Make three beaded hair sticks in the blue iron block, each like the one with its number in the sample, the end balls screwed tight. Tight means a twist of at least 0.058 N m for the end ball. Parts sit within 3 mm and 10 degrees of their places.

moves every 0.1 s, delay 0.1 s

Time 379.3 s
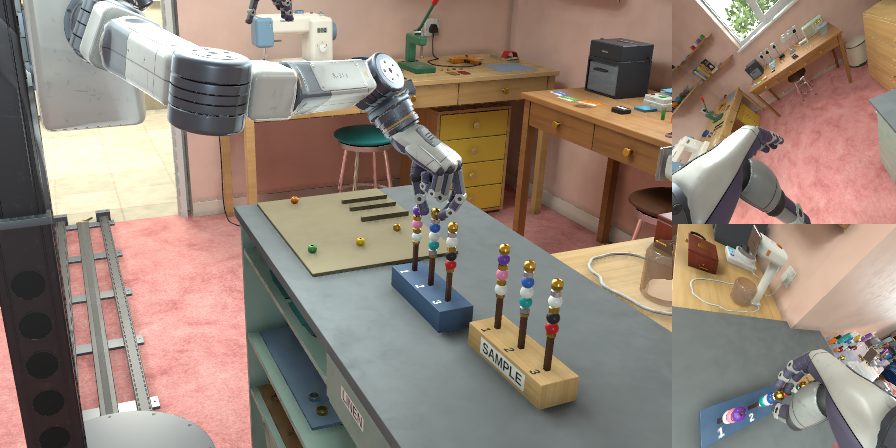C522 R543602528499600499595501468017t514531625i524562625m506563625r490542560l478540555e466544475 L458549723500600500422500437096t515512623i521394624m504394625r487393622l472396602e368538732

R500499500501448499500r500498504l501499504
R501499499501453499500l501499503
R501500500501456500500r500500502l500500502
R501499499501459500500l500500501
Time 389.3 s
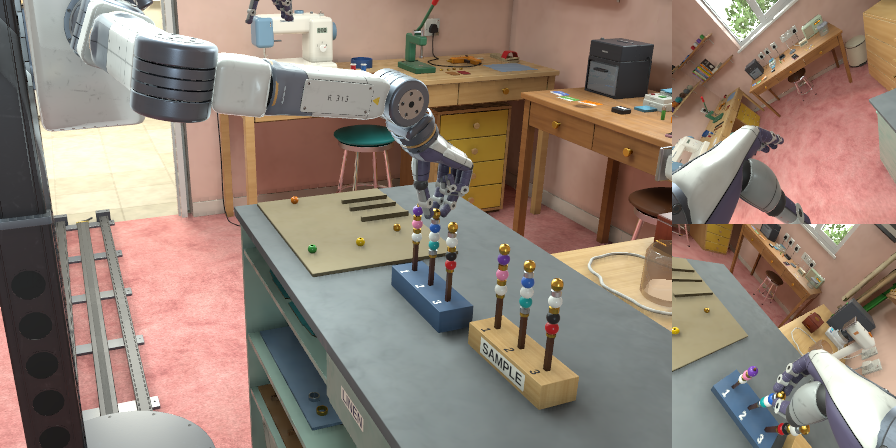C522 R543602528500600500581500559007t515536624i524556625m506560626r490540563l479540556e457539469 L458549723500600500422500437096t515512623i521394624m504394625r487393622l472396602e368537732

R500500500500541500500t501513496i499495499r500500497l501501498
R501500500500545500500r500500497l500500498
R501500500500549500500l500500498
R502501500500553500500m500492496r500501497l500500498
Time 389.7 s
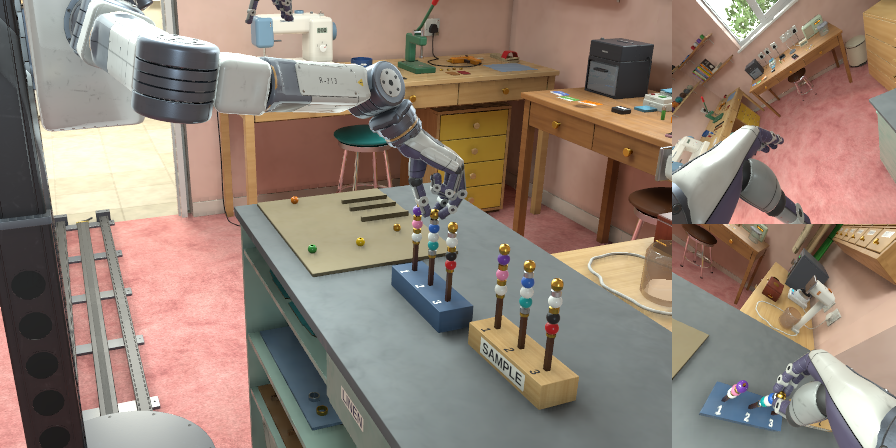C522 R543602528500600500600500507006t515536624i524555625m505559626r490540559l479541553e458539469 L458549723500600500422500437096t515512623i521394624m504394625r487393622l472396602e368537732

R501501500500556500500
R501501500500558500500
R501501500500559500500i499496498m500492497r500501499l500501499e540514534
R501501500500560501500
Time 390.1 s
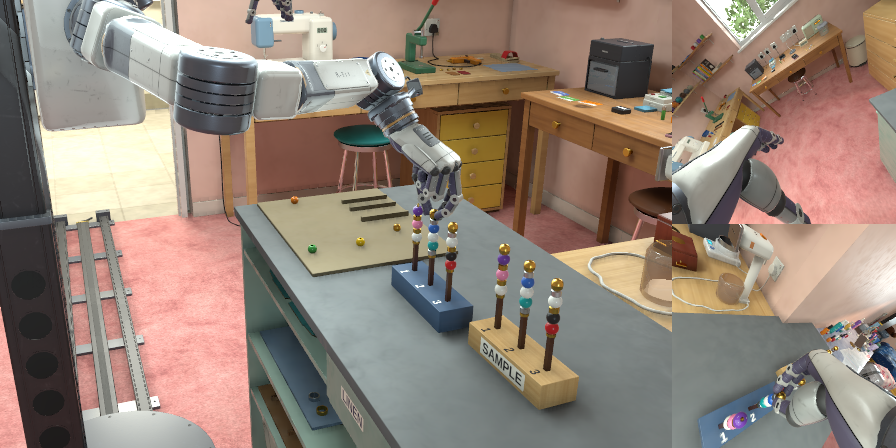C522 R543602528501600501580500440006t515536624i524555625m506559625r490541557l479541552e468544477 L458549723500600500422500437096t515512623i521394624m504394625r487393622l472396602e368537732

R500500501499558501500
R499500501499548502500r499501499
R499500501499534502500t501511497i499497499m500493497
R500500500500514501500t500505499i500499500m500497499r500501500
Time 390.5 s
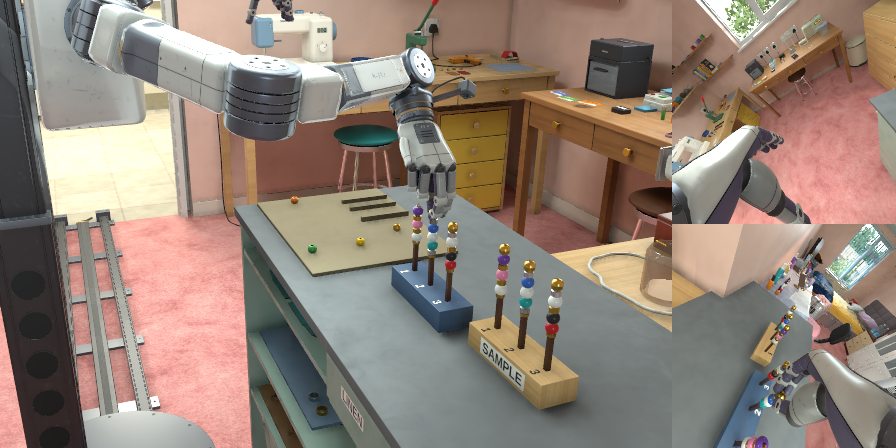C522 R543602528501600500529500404006t515536624i524555625m506559626r490542556l478542551e481549490 L458549723500600500422500437096t515512623i521394624m504394625r487393622l472396602e368537732

R499501500500494500500t500499500i500501500m500501500r501499500
R499501499500472500500t500497500i500503500m500503500
R499501499500454500500t500495500i500505500m500505500e476486470
R500500499500444500500
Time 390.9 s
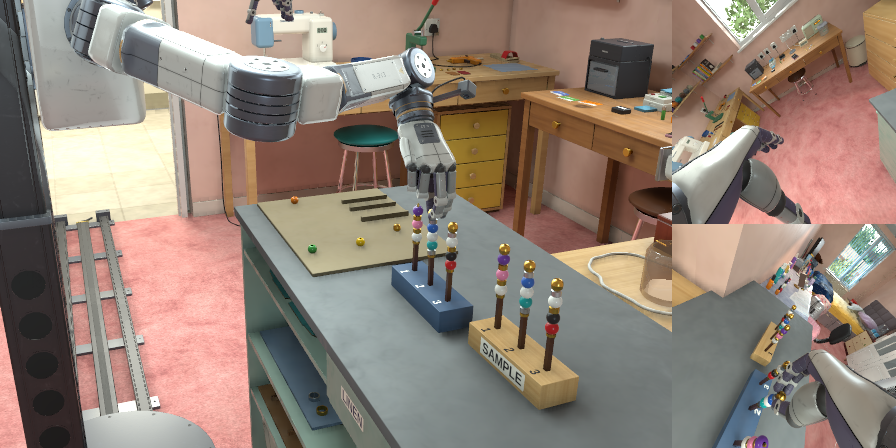C522 R543602528500600500537500407011t515534625i524557625m506562626r491541556l478542551e481549490 L458549723500600500422500437096t515512623i521394624m504394625r487393622l472396602e368537732

R500500500500441500500i500503500m500501500r500500502l500499501
R499499500500440500500i500502500r500499504
R499500500500440500500i500502500m500498499l500498505
R499499500501443500500r499499506l500499504
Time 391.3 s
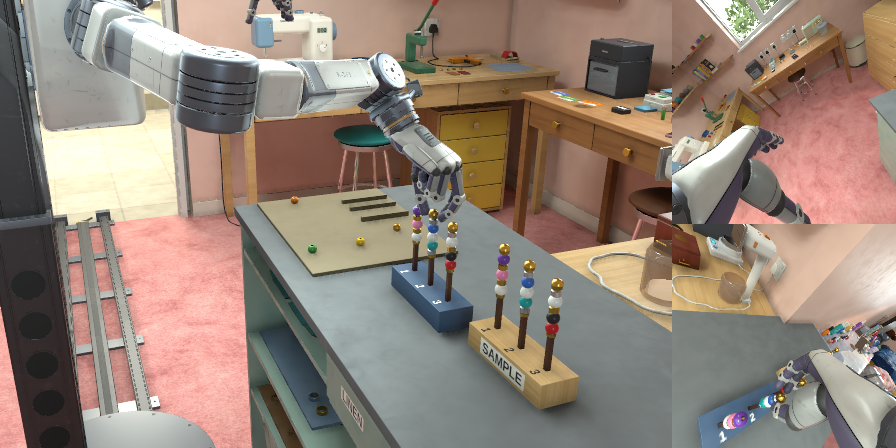C522 R543602528500600499590500457017t515531625i524561625m506564626r491541559l478541552e468544477 L458549723500600500422500437096t515512623i521394624m504394625r487393622l472396602e368538732

R500499500501445500500l501498504
R501499500501450499500r500500504l501499503
R501499500501455499500r500500502
R501499500501458499500r500500502l500500502
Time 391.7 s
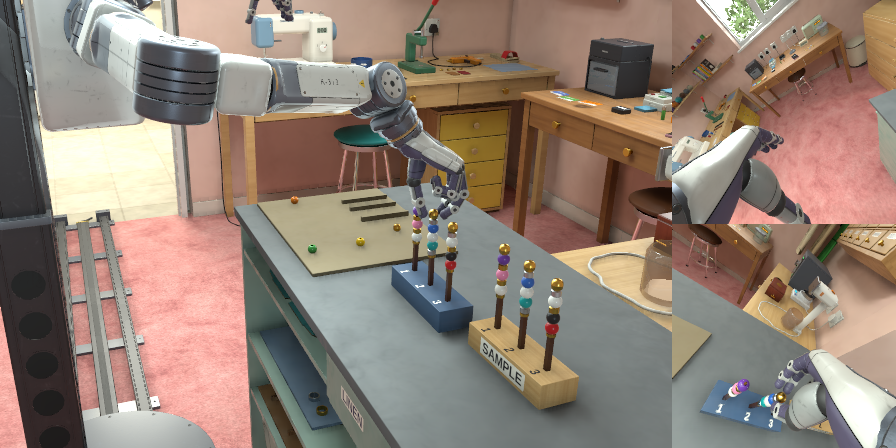C522 R543602528499600499597501525017t515530625i524562625m506563625r490540564l479539557e458539469 L458549723500600500422500437096t515512623i521394624m504394625r487393622l472396602e368538732

R501499499501459499500
R501499499501459499500l500500501
R501499500501460500500t500504499i500499500m500498500
R501500500501464500500t500507499i500496500m500496500
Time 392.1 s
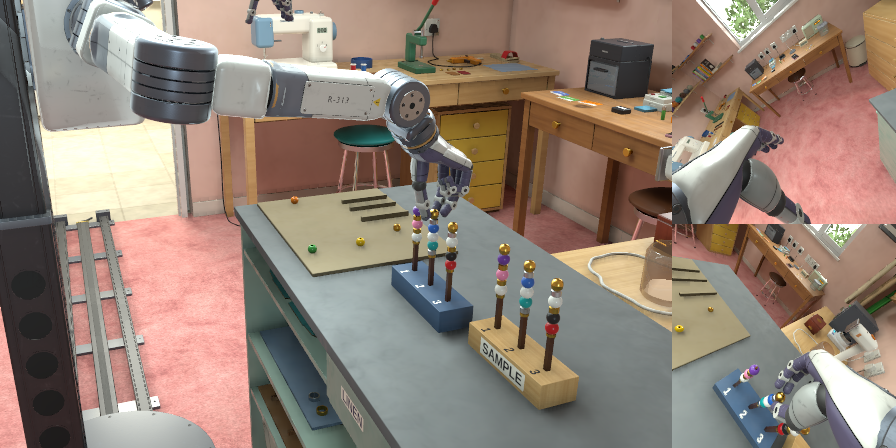C522 R543602528500600500571500571017t515531625i524562625m506563625r490540566l479539559e457539469 L458549723500600500422500437096t515512623i521394624m504394625r487393622l472396602e368538732

R501500501501471500500m500496500
R501500501500481499500t500504500i500496500m500496500
Rt500498500i500496500m500501500
R499500500500497500500i500496500
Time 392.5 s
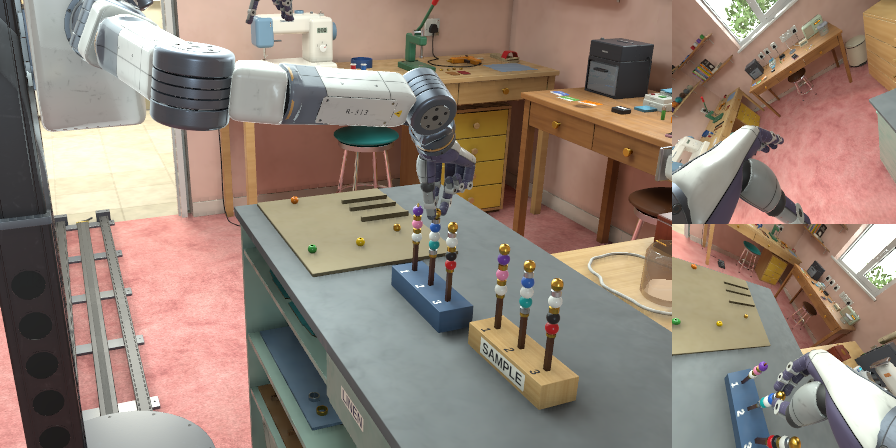C522 R543602528500600500544500590009t516535624i524558625m506560626r490540566l479539559e462542472 L458549723500600500422500437096t515512623i521394624m504394625r487393622l472396602e368538732

Ri500495500
Ri500495500
Rt500502500i500499500m500499500
Rt500507499i499499499m500497499r500500499l500501500
